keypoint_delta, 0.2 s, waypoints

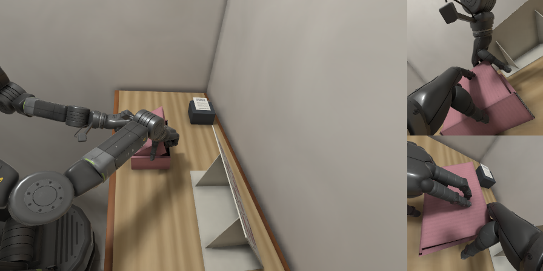R -44 611 598, 2 100 0, 45 -1 89, 96, tips 15 -13 123, 23 104 125, 6 106 125, -10 40 66, -21 40 60. L -134 602 638, 67 74 11, -73 68 -13, 96, tips 15 12 123, 24 -106 124, 7 -106 125, -10 -41 66, -21 -39 60. Base. Camera 716, 12 65 75, 98 -19 0

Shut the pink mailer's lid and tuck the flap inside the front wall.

R498504500501499500499499501t500500500i503501500m500500500r500501500l500500500 L517499504473504495483531497t500500501i500500500m500499500r500500500l500500500 B500500500
